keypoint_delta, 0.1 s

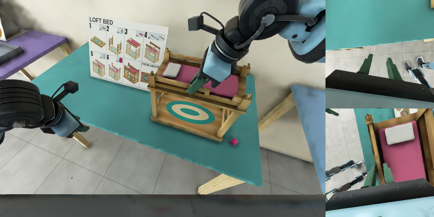R 86 264 279, -35 93 13, 33 -1 94, 21. L -281 389 228, -3 94 34, 75 24 -61, 40. Base. Head 0 53. Camera 505, 0 80 60, 100 0 0

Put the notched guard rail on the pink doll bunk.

R500500500497500491503500509 L500500500 E500500
